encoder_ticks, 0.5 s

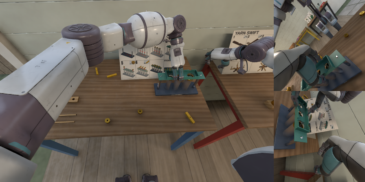R joints 40 79 -44 105 67 -37 -26, 648 -517 175, 33 -33 -88, 70 71 0, 45, tips 21 25 153, 30 90 155, 6 91 154. L joints 87 -3 -93 60 122 -89 -126, 587 -264 167, 0 -28 -96, 100 -1 0, 52, tips 22 -21 153, 34 -94 155, 9 -94 155. Torso joints 565. Base. Head -3 55. Camera 105 -4 694, 57 -3 -82, -5 -100 0
2506,2947,1543,3245,2808,1622,1754,45,21,25,153,30,90,155,6,91,154,3039,2015,991,2725,3433,1038,614,52,22,-21,153,34,-94,155,9,-94,155,565,0,0,2048,2013,2675

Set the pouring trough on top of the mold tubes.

2506,2947,1543,3245,2808,1622,1755,45,22,25,153,30,90,155,6,91,155,3028,2015,990,2721,3424,1042,607,37,24,-52,146,33,-78,152,9,-77,150,565,0,0,2048,2014,2674
